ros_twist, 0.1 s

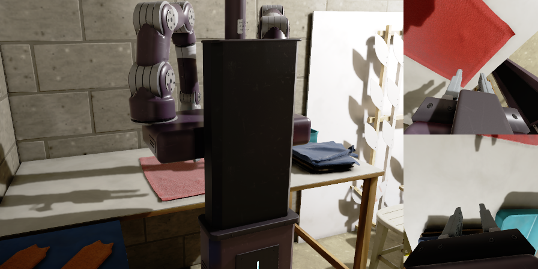R 416 -351 954, 16 6 -99, 97 20 17, 40. L 275 10 934, -1 0 -100, -89 -46 0, 40. Base. Camera -844 376 1342, 91 -33 -27, -35 -94 -2

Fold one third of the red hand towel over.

right_twist: {linear: {x: -0.073, y: 0.160, z: -0.011}, angular: {x: -0.09, y: 0.35, z: -0.55}}
right_gripper: {position: 0.040}
left_twist: {linear: {x: -0.035, y: 0.086, z: -0.035}, angular: {x: 0.00, y: 0.01, z: -0.27}}
left_gripper: {position: 0.040}
cmd_vel: {linear: {x: 0.000, y: 0.000}, angular: {z: 0.00}}
